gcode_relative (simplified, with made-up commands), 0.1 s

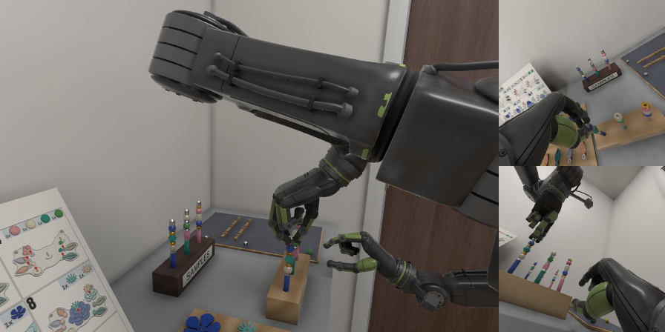R 447 128 59, 41 87 -26, 27 16 95, 15, tips 15 26 125, 15 68 125, 7 43 74, -10 40 66, -22 39 60. L 349 268 162, 6 2 -100, -35 -94 -4, 4, tips 15 -36 124, 24 -56 126, 6 -54 126, -10 -42 59, -21 -41 54. Base. Camera -140 470 404, 95 -23 -21, -23 -97 3

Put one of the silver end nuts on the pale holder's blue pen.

T1 G91 G1 X0.0 Y0.0 Z0.0 A0.0 B0.0 C0.0 S14.6
T2 G91 G1 X-0.1 Y0.1 Z0.6 A0.0 B0.0 C0.0 S0.0
